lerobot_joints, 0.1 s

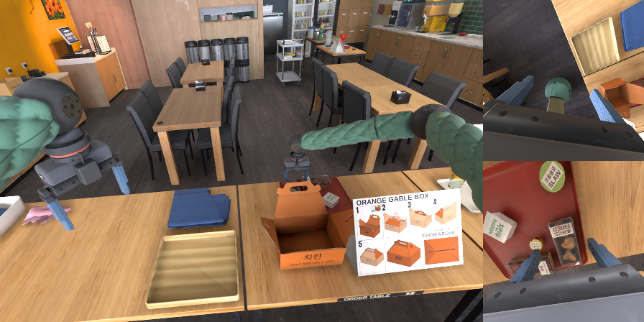R joints 80 72 -105 76 93 -65 56, 730 -760 135, 0 0 -100, 80 60 0, 90. L joints 107 33 -91 94 105 -97 62, 800 77 596, 0 0 -100, 0 -100 0, 110. Torso joints 831. Base. Camera 327 205 930, 51 -66 -55, -81 -58 -6
{"right_j1.pos": 79.9, "right_j2.pos": 72.4, "right_j3.pos": -104.8, "right_j4.pos": 76.2, "right_j5.pos": 92.8, "right_j6.pos": -65.3, "right_j7.pos": 56.4, "right_grip.pos": 82, "left_j1.pos": 106.9, "left_j2.pos": 32.7, "left_j3.pos": -90.7, "left_j4.pos": 94.3, "left_j5.pos": 104.5, "left_j6.pos": -97.1, "left_j7.pos": 62.4, "left_grip.pos": 100, "t1.pos": 831.0, "forward.pos": 0.0, "left.pos": 0.0, "turn_left.pos": 0.0}

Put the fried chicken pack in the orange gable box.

{"right_j1.pos": 78.6, "right_j2.pos": 70.9, "right_j3.pos": -105.4, "right_j4.pos": 72.9, "right_j5.pos": 93.9, "right_j6.pos": -63.2, "right_j7.pos": 54.5, "right_grip.pos": 82, "left_j1.pos": 107.0, "left_j2.pos": 32.8, "left_j3.pos": -90.7, "left_j4.pos": 94.3, "left_j5.pos": 104.6, "left_j6.pos": -97.1, "left_j7.pos": 62.5, "left_grip.pos": 100, "t1.pos": 830.1, "forward.pos": 0.0, "left.pos": 0.1, "turn_left.pos": 0.0}
